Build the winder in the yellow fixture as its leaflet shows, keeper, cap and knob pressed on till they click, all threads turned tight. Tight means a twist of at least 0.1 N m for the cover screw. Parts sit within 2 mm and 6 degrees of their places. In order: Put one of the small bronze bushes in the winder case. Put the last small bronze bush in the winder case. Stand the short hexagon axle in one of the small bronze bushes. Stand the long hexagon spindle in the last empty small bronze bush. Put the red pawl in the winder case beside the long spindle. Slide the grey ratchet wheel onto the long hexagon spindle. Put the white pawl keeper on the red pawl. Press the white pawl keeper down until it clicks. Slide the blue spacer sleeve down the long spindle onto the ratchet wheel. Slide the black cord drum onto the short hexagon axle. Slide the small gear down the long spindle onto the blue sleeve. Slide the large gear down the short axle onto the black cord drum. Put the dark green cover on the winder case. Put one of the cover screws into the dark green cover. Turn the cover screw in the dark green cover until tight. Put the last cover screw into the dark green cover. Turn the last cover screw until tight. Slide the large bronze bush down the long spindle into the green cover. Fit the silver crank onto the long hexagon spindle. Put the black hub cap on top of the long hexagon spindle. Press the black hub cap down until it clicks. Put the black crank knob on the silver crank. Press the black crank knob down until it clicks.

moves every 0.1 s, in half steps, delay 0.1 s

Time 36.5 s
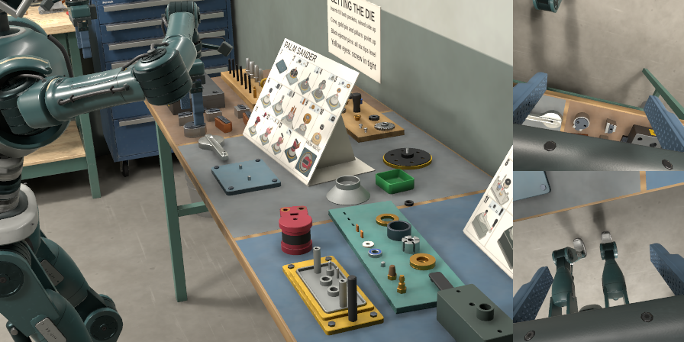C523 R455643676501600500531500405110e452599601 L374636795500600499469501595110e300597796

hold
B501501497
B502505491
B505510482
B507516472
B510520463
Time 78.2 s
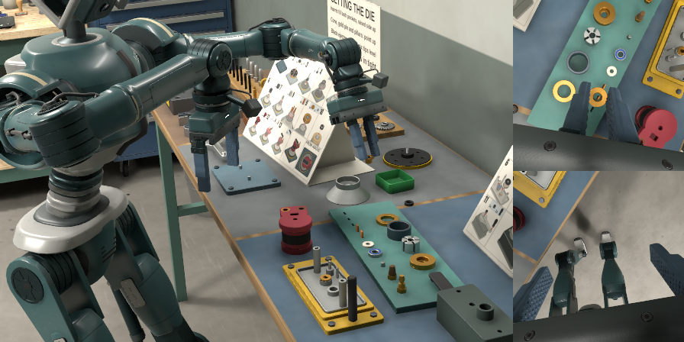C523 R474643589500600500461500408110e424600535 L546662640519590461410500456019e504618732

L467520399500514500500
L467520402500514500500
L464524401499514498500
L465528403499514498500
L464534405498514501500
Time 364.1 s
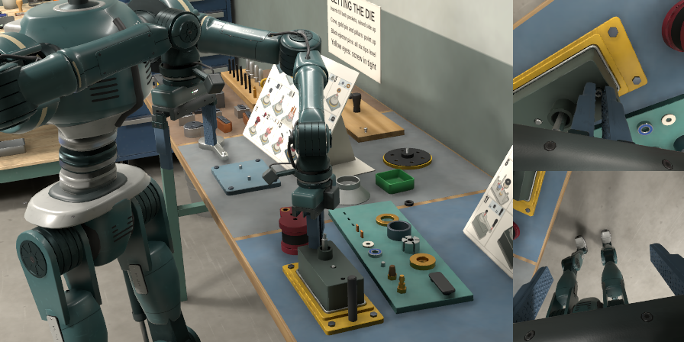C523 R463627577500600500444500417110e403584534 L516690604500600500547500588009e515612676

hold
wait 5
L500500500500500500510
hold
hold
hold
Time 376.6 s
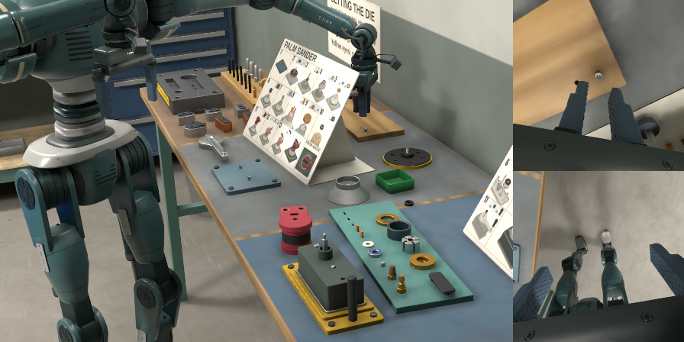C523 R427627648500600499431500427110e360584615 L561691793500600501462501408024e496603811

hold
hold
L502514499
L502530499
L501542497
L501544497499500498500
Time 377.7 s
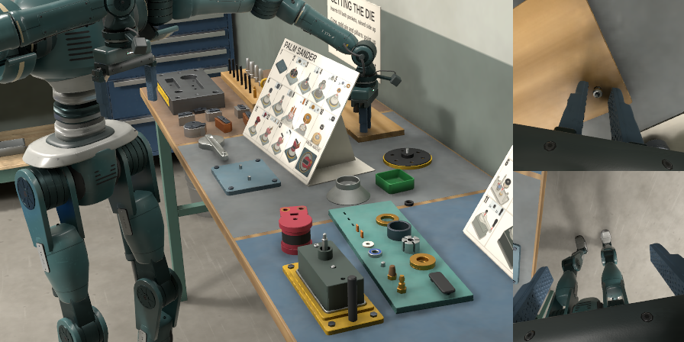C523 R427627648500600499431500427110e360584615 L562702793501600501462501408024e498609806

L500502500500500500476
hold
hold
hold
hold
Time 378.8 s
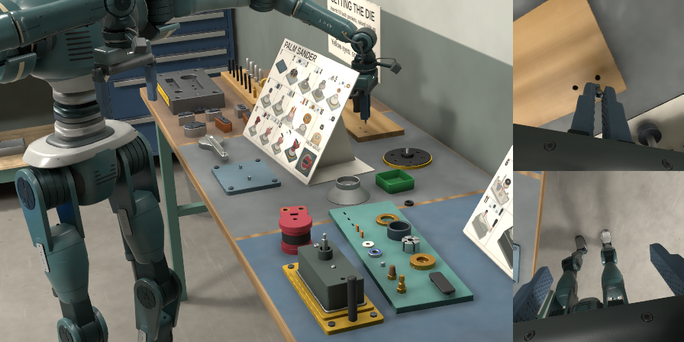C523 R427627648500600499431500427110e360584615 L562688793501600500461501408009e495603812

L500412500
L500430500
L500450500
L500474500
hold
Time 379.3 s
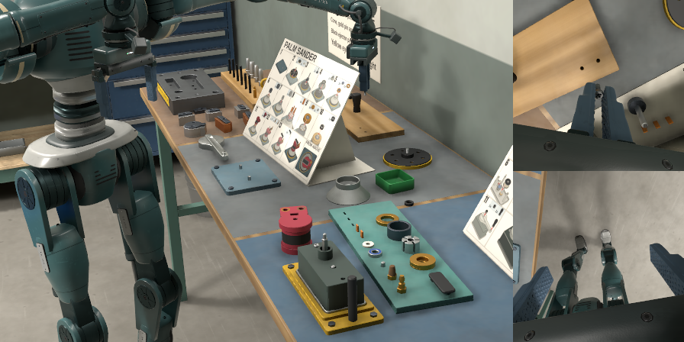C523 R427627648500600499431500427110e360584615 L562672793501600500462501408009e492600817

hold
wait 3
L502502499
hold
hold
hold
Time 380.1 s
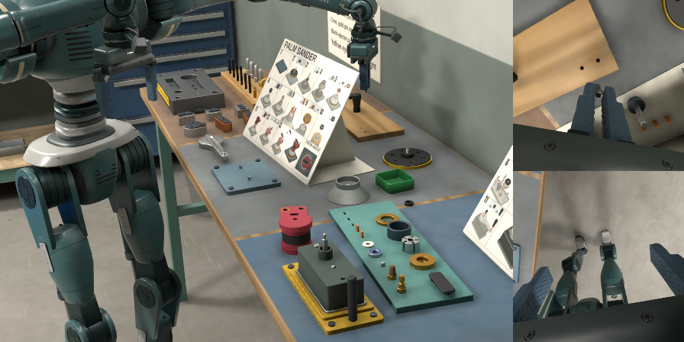C523 R427627648500600499431500427110e360584615 L562672793501600501462501408009e492600816

B502499500
B506496502
B512491504
B519486505
B525481507
B530477509
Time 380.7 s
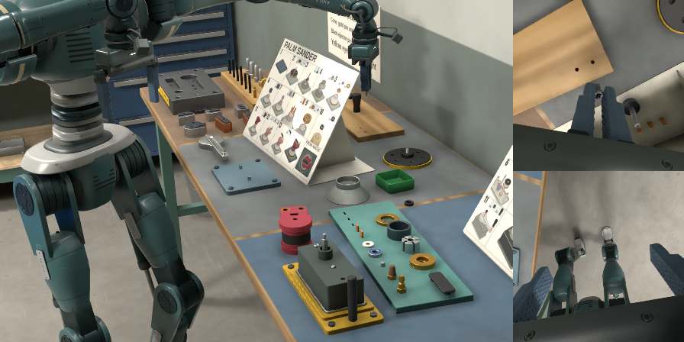C523 R429627643500600499432500427110e363584609 L563672789501600500462501407009e493600812

B535474510
B540471511
B543469512
B546466513
B548465513
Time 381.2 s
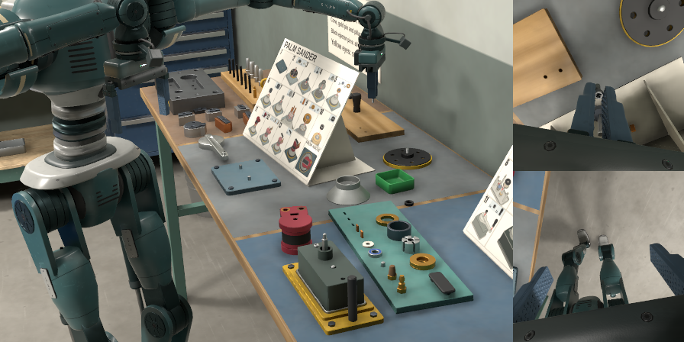C523 R438627620500600499435500424110e373584584 L565672772501600501466501406009e495600792

B550464514
B550464514
L500502500 B550464514
B548465514
B546466513
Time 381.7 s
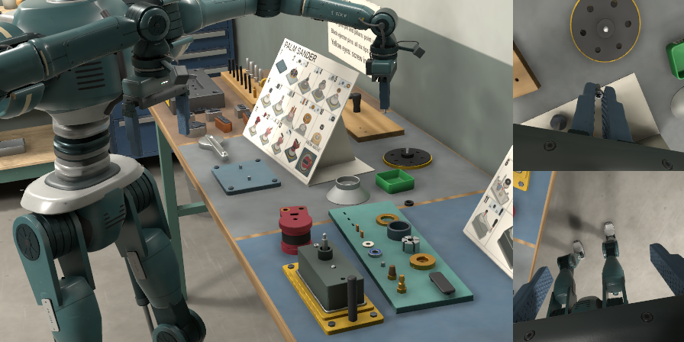C523 R452627588500600500439500420110e391584545 L571672746501600501472501404009e499600760

B543468512
B540471511
B536474510
B531478509
B525482507
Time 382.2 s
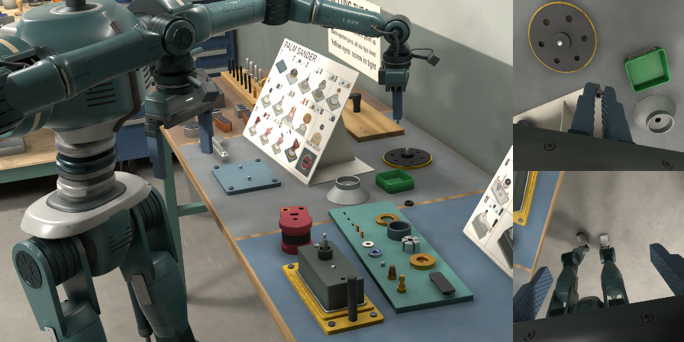C523 R463627566500600500443500418110e402584524 L575672729501600501475501403009e503600742

B519486506
B512490504
B506495502
hold
hold
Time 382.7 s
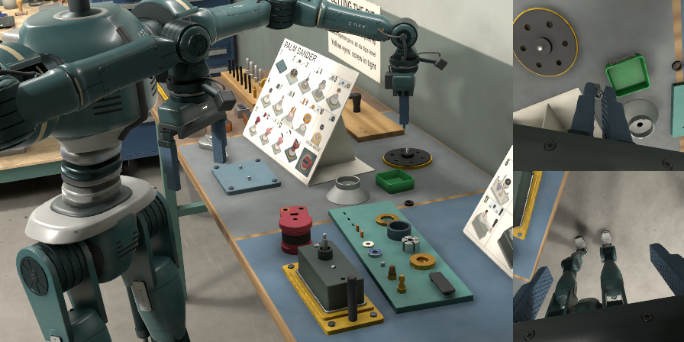C523 R469627556500600500444500417110e408584513 L578672721501600501477501403009e505600733

hold
hold
L500498496
L496496477500496500500
L494496453500492500500
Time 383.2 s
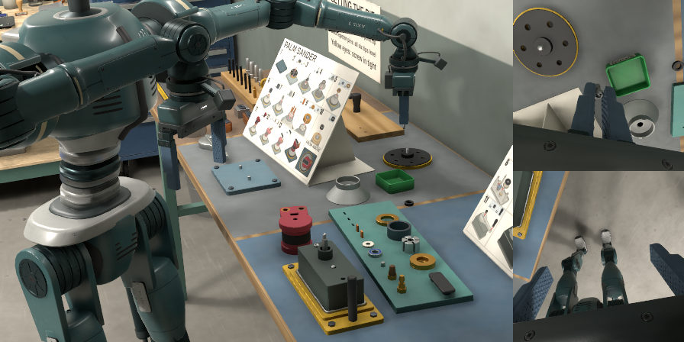C523 R468627556500600500444500417110e408584513 L577672721501600501477501403009e505600734

L490498425500486500500
L482498404500482500500
L476500394500480500500
L473500393500478500500
L470500395498476501500
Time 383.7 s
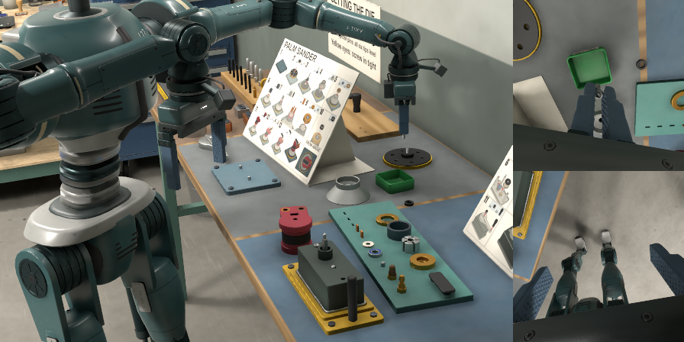C523 R468627556500600500444500417110e408584513 L574671700501600501491501400009e507599731

L466500397498476501500e523492471
L464500396498476501500e523488468
L462500397500474500500e525488463
L462500397500472500500
L463500399500474500500
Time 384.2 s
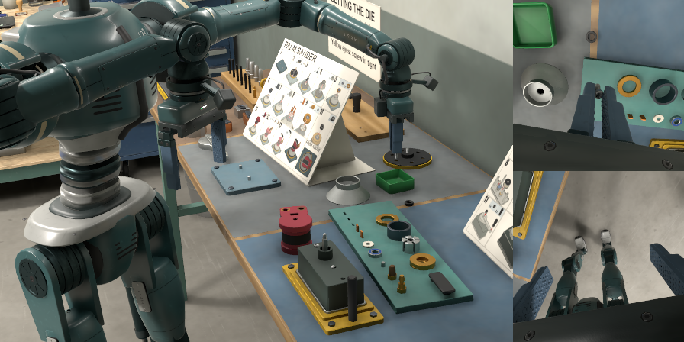C523 R468627556500600499444500417110e408584513 L563672669501600501516501401009e514596721

L462500397498474501500
L461500396498472501500
L462500397498472501500
L464500396500472500500e526490428
L466500397500472500500e523490420
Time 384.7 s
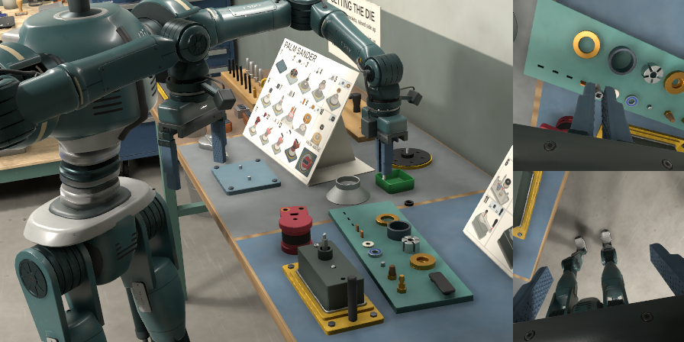C523 R468627556500600499444500417110e408584513 L553672641500600500541500409009e522595703

L468500396500472500500e519494416
L466502395500474500500e515500413
L466500395500474500500e508500410
L466502397498474501500
L465504398497476499500
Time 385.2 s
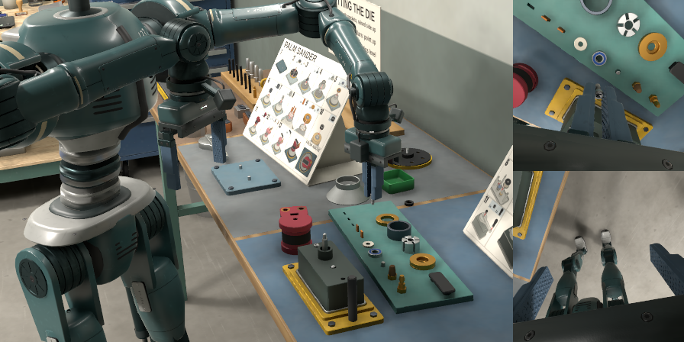C523 R468627556500600499444500417110e408584513 L544672615500600501560501420009e525594684

L462506397499476498500
L460508398500476500500
L458512402500478500500
L454518404500478500500
L457530416497480499500
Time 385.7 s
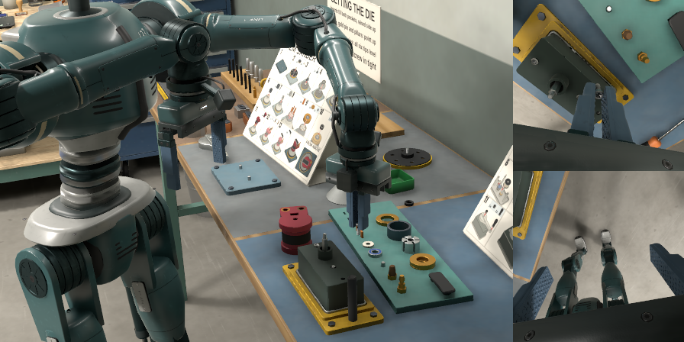C523 R468627556500600499444500417110e408584513 L534674587500600501577501436009e522597658

L464538433497484499500
L478540462500490500500
L492536486500496500500
L499522498
hold
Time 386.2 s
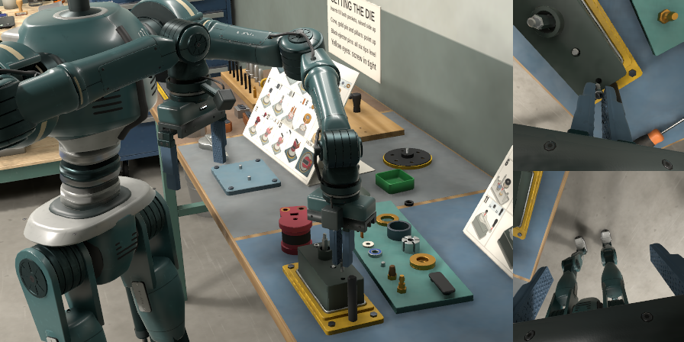C523 R468627556500600500444500417110e408584513 L526684572500600500584501446009e516605643

L500500500
hold
hold
L501502502
L501504502
L501508502
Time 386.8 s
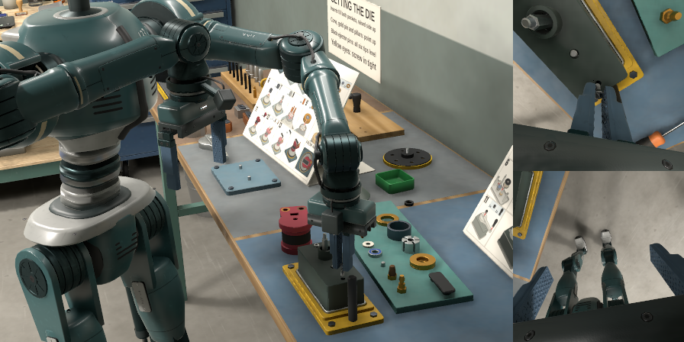C523 R468627556500600500444500417110e408584513 L526685572500600500584500446009e516605643

L503512501
L500514500
L500512500
L500508500
hold
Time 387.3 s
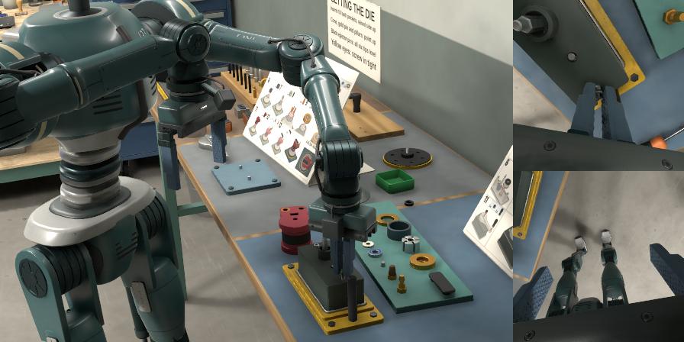C523 R468627556500600500444500417110e408584513 L526688572500600500584500446009e515607642

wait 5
L501500502
hold
hold
L501504502
L501510502
L501512502
L500510500500506500500
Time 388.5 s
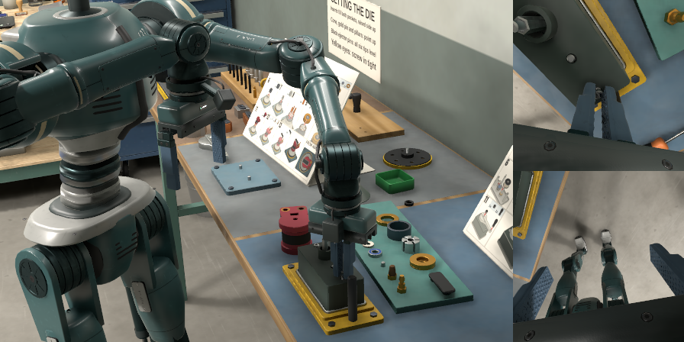C523 R468627556500600500444500417110e408584513 L526689572500600500584500446009e515608642

L500506500500544500500
L500502500500586500500
L501500502500604500500
L501500502500606500500
L501500502500606500500
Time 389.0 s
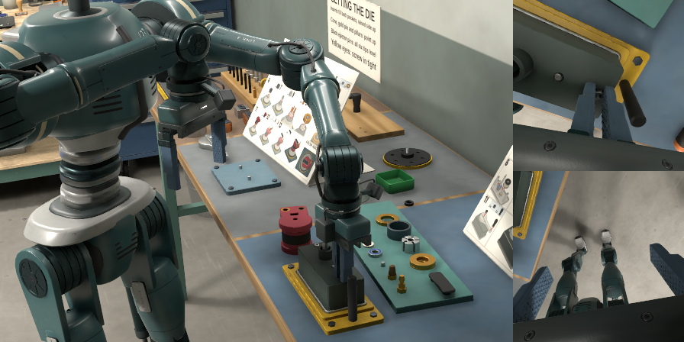C523 R468627556500600500444500417110e408584513 L526690572500600500527500404009e515609642

L501500502500606500500
L499500503500608500500
L499500503500608500500
L501500502500606500500
L501500502500606500500
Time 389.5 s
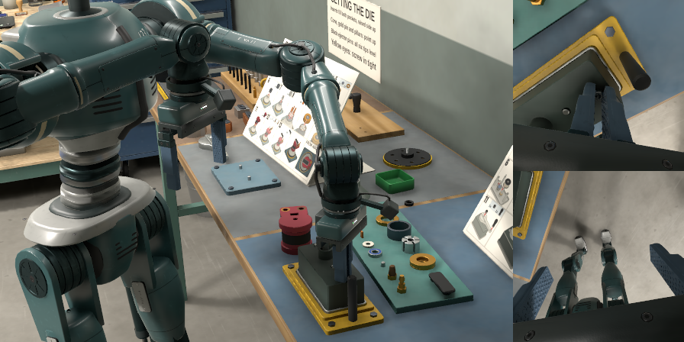C523 R468627556500600500444500417110e408584513 L526690572500600500433500426009e515610643

L501500502500608500500
L501500502500608500500e500494500
L501500502500608500500
L501500502500606500500
L502500503500606500500
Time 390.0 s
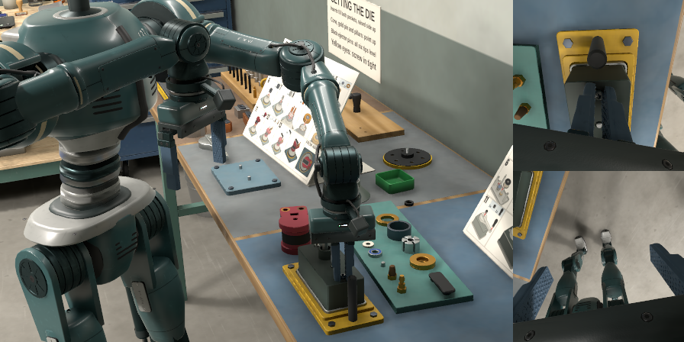C523 R468627556500600500444500417110e408584513 L526690572500600500400500507009e515610643

L502500503502606499500
L504500502502606499500
L504500502500606500500
L504500502500606500500
L504500502502608499500
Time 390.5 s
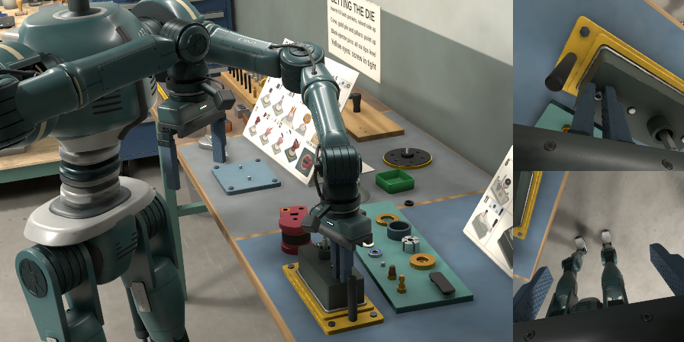C523 R468627556500600500444500417110e408584513 L526690572500600500453500588009e515611643

L504500502500606500500
L503500501500606500500
L503500501502608499500
L503500501500608500500
L503500501500608500500
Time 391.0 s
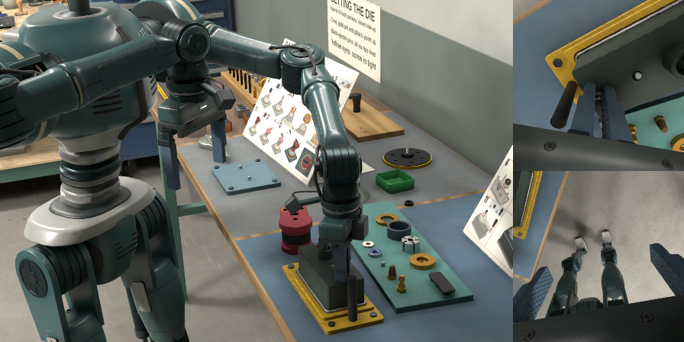C523 R468627556500600500444500417110e408584513 L526690572500600500557500582009e515612643

L503500501502600499500
L503500501500562500500
L503500501500522500500
hold
hold
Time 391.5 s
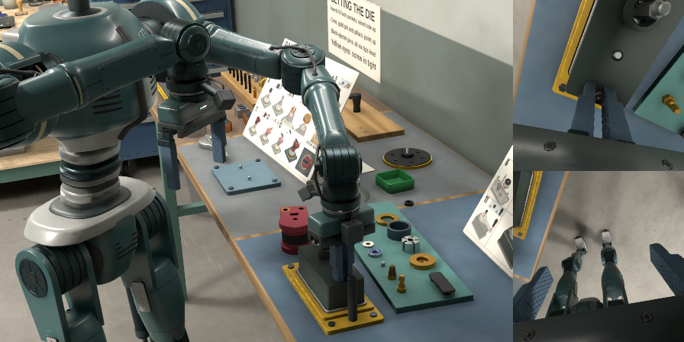C523 R468627556500600500444500417110e408584513 L526690572500600500589500546009e515612644

L502500499500500500510
hold
hold
hold
L500500500500474500500
L500500500500430500500
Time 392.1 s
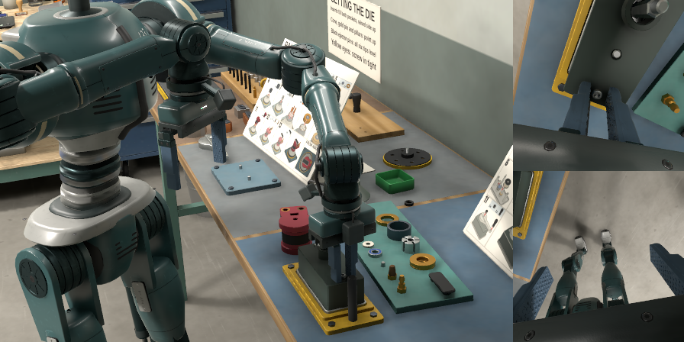C523 R468627556500600500444500417110e408584513 L526690572500600500589500546019e515612644

L500500500500400500500
L500500500500390500500
L500500500500388500500e500492496
L500500500500390500500
L500500500500388500500
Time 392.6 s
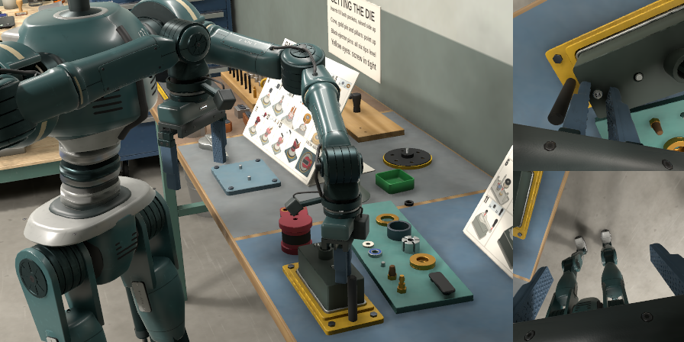C523 R468627556500600500444500417110e408584513 L526690572500600500523500597019e515611643

L500500500500390500500
L500500500500388500500
L500500500500388500500
L500500500500390500500
L500500500500390500500
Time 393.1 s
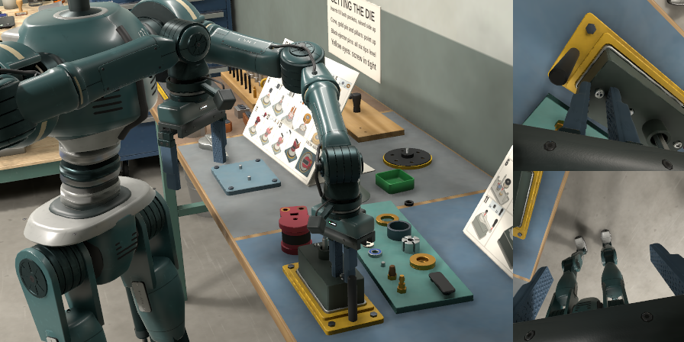C523 R468627556500600500444500417110e408584513 L526690572500600500427500568019e515611643

L500500500500390500500
L498500501500390500500
L500500500500390500500
L500500500500388500500
L500500500500388500500e500490496
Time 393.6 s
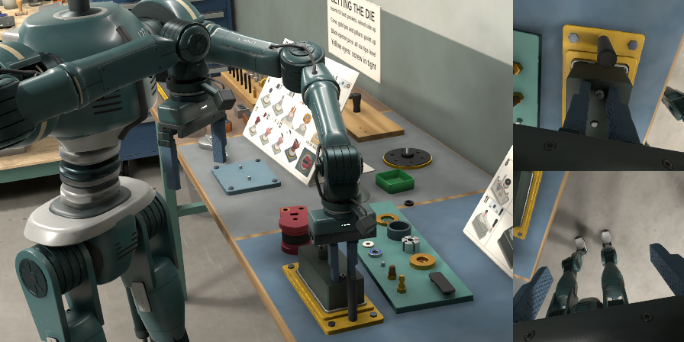C523 R468627556500600500444500417110e408584513 L526690572500600500404500472019e515611643

L500500500502390499500
L500500500502390499500
L499500498499388498500
L500500500499388498500
L500500500500388500500
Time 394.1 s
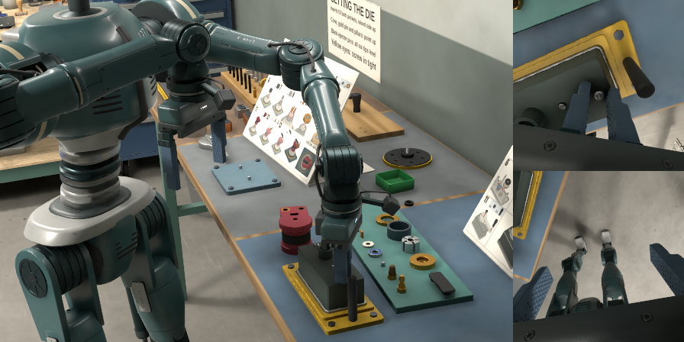C523 R468627556500600500444500417110e408584513 L526690572500600500487500401019e515609642

L500500500500390500500
L500500500500390500500
L500500500500390500500
L500500500500388500500
L500500500500414500500
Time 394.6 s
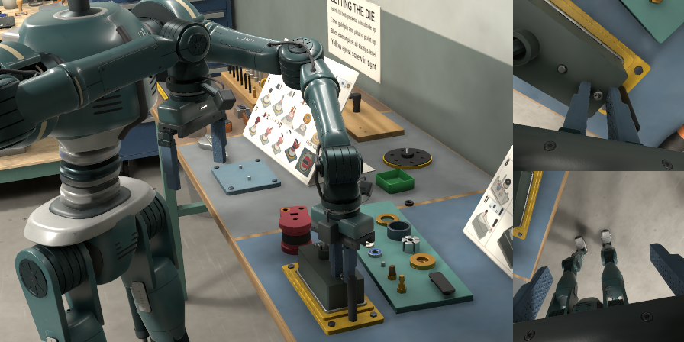C523 R468627556500600500444500417110e408584513 L526690572500600500572500431019e515608642

L500500500500458500500
hold
hold
L500500500500502500481
hold
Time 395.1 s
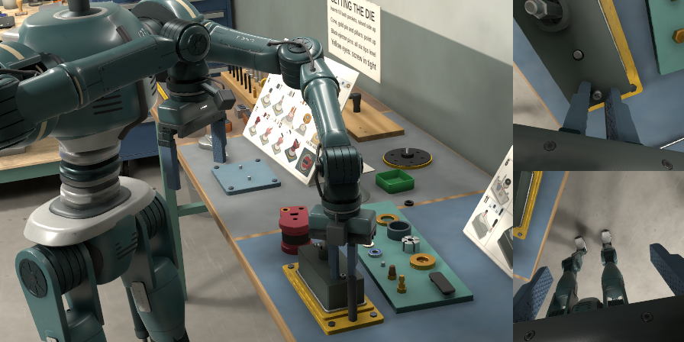C523 R468627556500600500444500417110e408584513 L526690572500600500593500464019e515608642

hold
hold
L502500499500524500500
L502500499500568500500
L502500499500600500500
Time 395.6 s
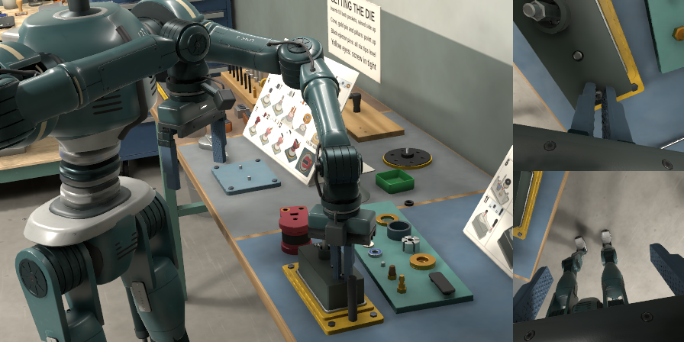C523 R468627556500600500444500417110e408584513 L526690573500600501587500451009e515609642

L500500500500612500500
L500500500500612500500
L500500500500610500500
L500500500500610500500
L500498500500612500500
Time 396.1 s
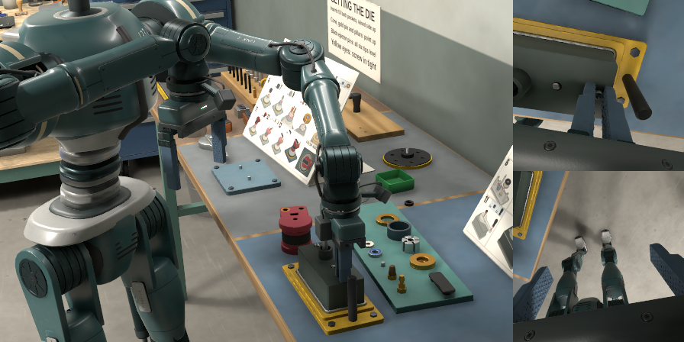C523 R468627556500600500444500417110e408584513 L526690572500600500514500401009e515609643

L500500500500612500500
L501500502500612500500
L501500502500612500500
L501500502500612500500
L501500502500610500500
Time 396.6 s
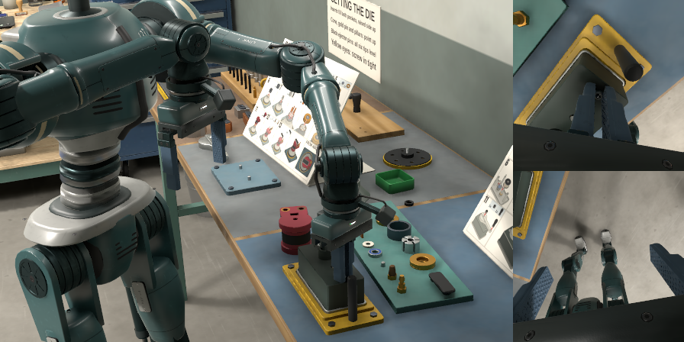C523 R468627556500600500444500417110e408584513 L526690572500600500421500439009e515610643

L501500502502612499500
L501500502502612499500e499494498
L502500503500612500500
L502500503500612500500
L504500502502612499500
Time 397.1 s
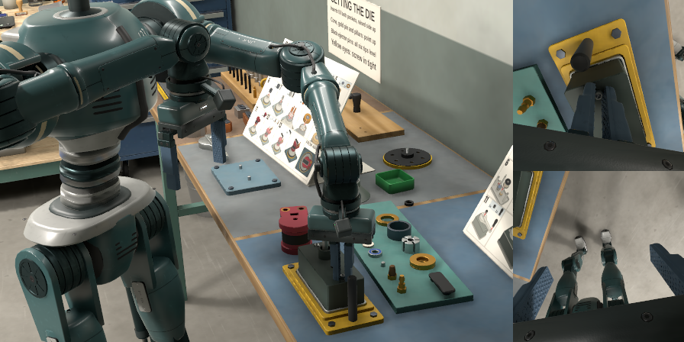C523 R468627556500600500444500417110e408584513 L526690572500600500412500548009e515611643

L504500502502610499500
L504500502500610500500
L504500502500612500500
L504500502502612499500
L503500501502612499500
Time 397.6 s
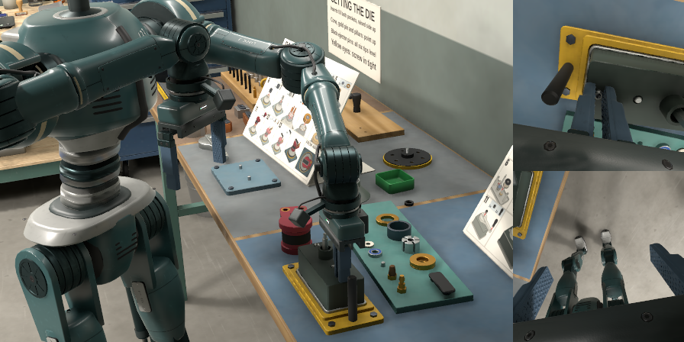C523 R468627556500600500444500417110e408584513 L526690572500600500497500600009e515611643

L503500501500610500500
L503500501500612500500
L503500501500610500500
L503500501500586500500
L503500501500542500500
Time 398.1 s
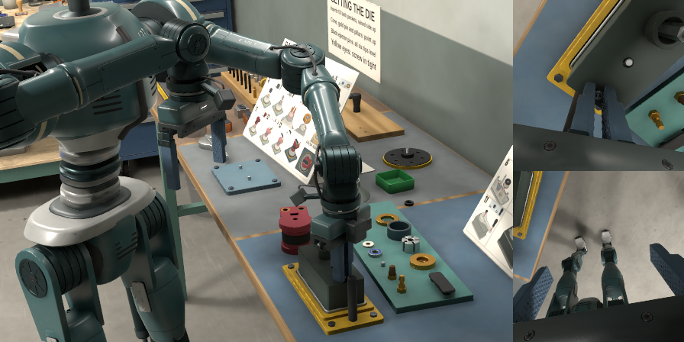C523 R468627556500600500444500417110e408584513 L526690572500600500579500561009e516612644

hold
hold
L502500499500500500510
hold
hold
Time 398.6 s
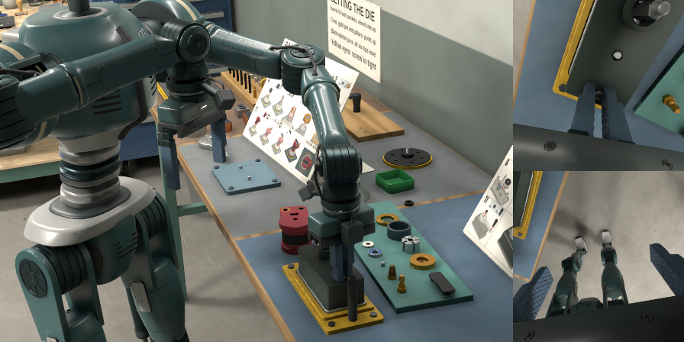C523 R468627556500600500444500417110e408584513 L526690572500600500589500545014e515612644

L500500500
L500500500500492500500
L500500500500452500500
L500500500500412500500
L500500500500394500500
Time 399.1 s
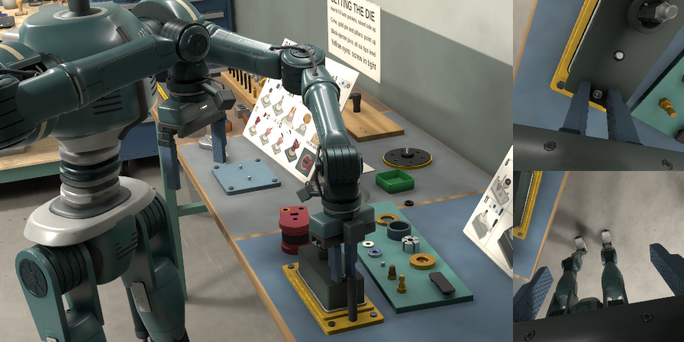C523 R468627556500600500444500417110e408584513 L526690573500600500575500566019e515612644

L500500500500390500500e500492496
L500500500500390500500
L500500500500388500500
L500500500500388500500
L500500500500388500500
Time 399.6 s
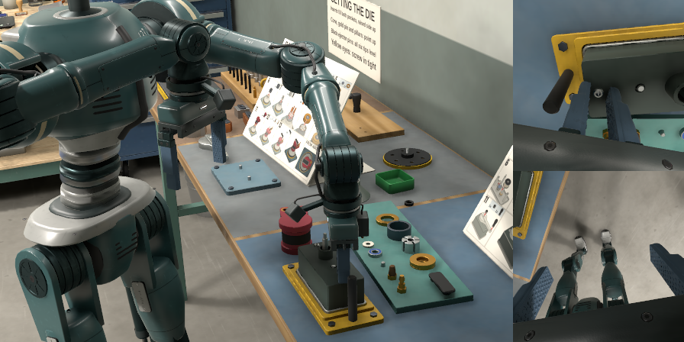C523 R468627556500600500444500417110e408584513 L526690572500600500481500598019e515611643

L500500500500390500500
L500500500500388500500
L500500500500388500500
L500500500500390500500
L500500500500390500500
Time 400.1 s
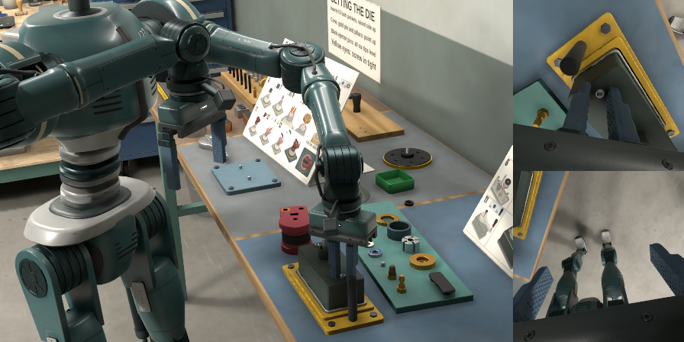C523 R468627556500600500444500417110e408584513 L526690572500600500410500543019e515611643

L500500500500390500500
L500500500500388500500
L500500500500388500500e500488496
L500500500500388500500
L499500498501390497500
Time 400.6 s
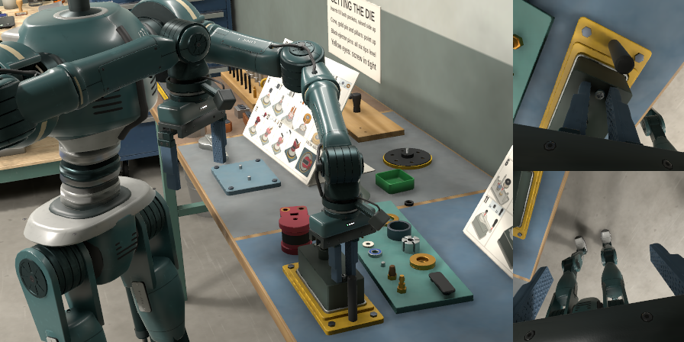C523 R468627556500600500444500417110e408584513 L526690573499600500418500443019e515610643

L497500499502390499500
L498500501500388500500
L501500502500388500500
L500500500500390500500
L500500500500388500500
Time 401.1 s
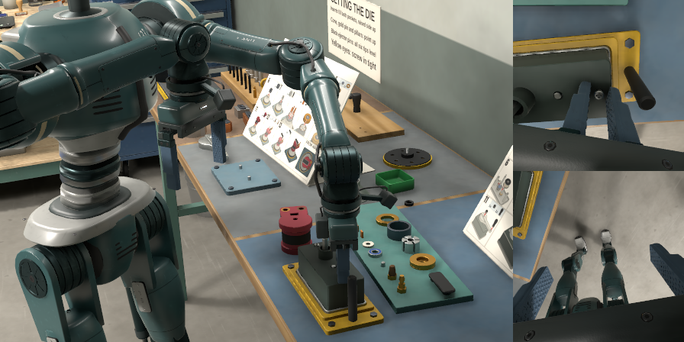C523 R468627556500600500444500417110e408584513 L526690573500600500508500400019e515609642

L500500500499390498500
L500500500499390498500
L502500499500396500500
L502500499500436500500
L500500500500478500500
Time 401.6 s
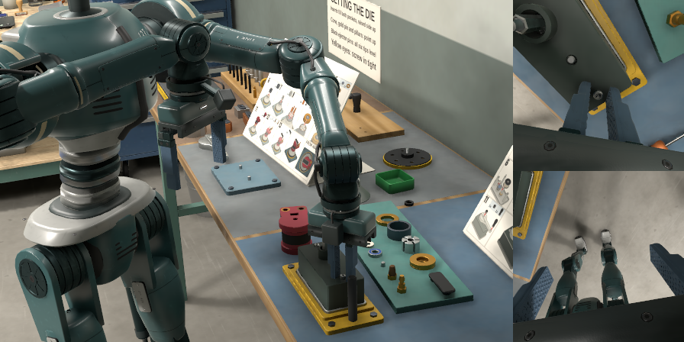C523 R468627556500600500444500417110e408584513 L526690572500600500592500460019e515608642

L500500500500496500500
L500500500500500500481
hold
hold
hold
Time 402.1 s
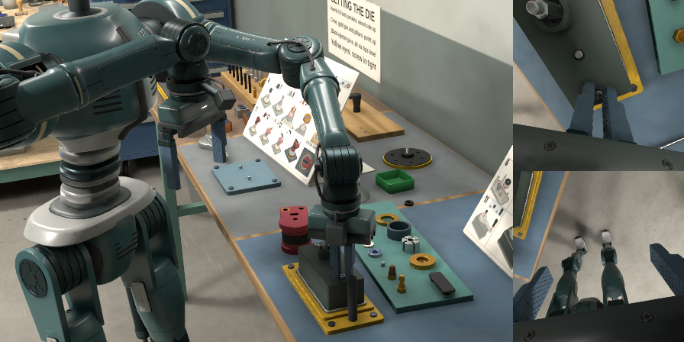C523 R468627556500600500444500417110e408584513 L526690573500600500593500464010e515608642

L502500499500508500500
L502500499500546500500
L502500499500588500500
L502500499500608500500
L500500500500610500500
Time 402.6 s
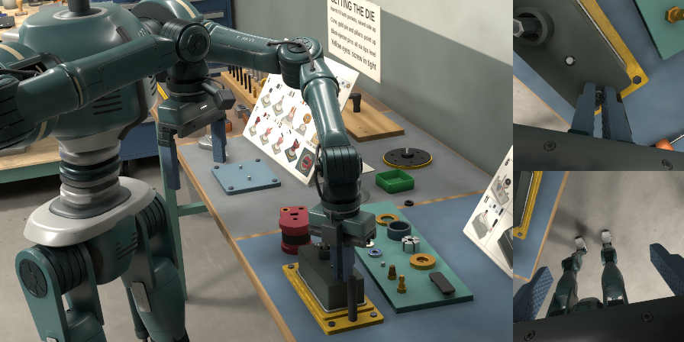C523 R468627556500600500444500417110e408584513 L526690572500600500576500435009e515608642

L500500500500612500500
L500500500500612500500
L500500500500612500500
L500500500500610500500
L501500502500612500500
